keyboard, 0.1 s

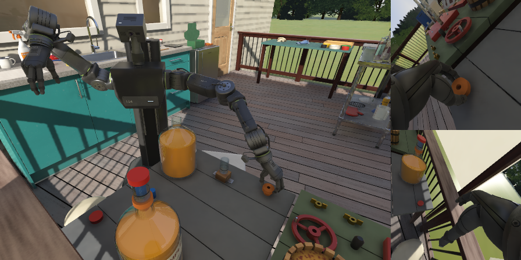R -464 212 623, 0 100 0, 3 0 -100, 81, tips 13 -11 103, 20 89 104, 5 90 105, -8 34 56, -18 32 51. L 293 600 565, 0 100 0, -73 0 69, 37, tips 13 -13 104, 20 -63 105, 6 -63 105, -8 -34 52, -17 -33 46. Base. Camera 637, 0 51 86, 100 -1 0

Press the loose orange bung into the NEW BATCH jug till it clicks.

L> x15
